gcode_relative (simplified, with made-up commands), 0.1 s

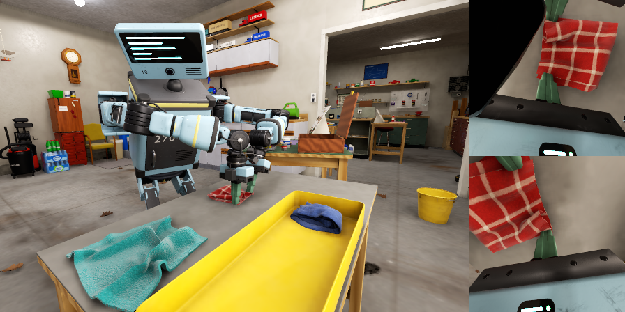R 557 48 14, 2 -7 -100, 93 35 -1, 0. L 503 150 17, 14 -35 -93, -93 -36 0, 0. Base. Camera 1165 -348 302, -83 54 -18, 55 84 -2

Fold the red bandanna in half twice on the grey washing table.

T2 G91 G1 X-1.4 Y1.8 Z1.0
